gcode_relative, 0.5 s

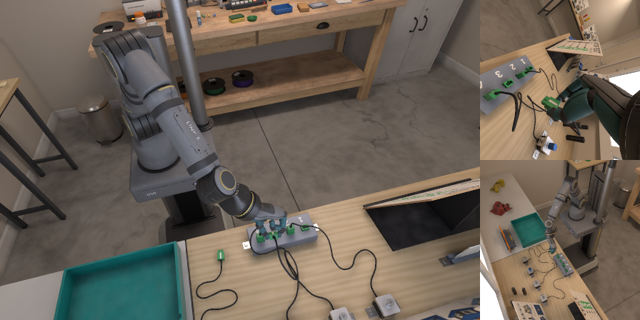R 447 265 180, 28 2 -96, 1 100 2, 8, tips 16 24 104, 13 52 105, 6 38 53. Base. Camera 742 150 783, -67 12 -73, 24 97 -7

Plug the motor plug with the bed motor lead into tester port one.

G91 G1 X-27.8 Y46.0 Z-5.5 A-0.1 B-12.6 C-0.1 S0.0
M100 (thumb) -2.3 -12.1 5.0
M100 (index) -3.0 10.5 5.5
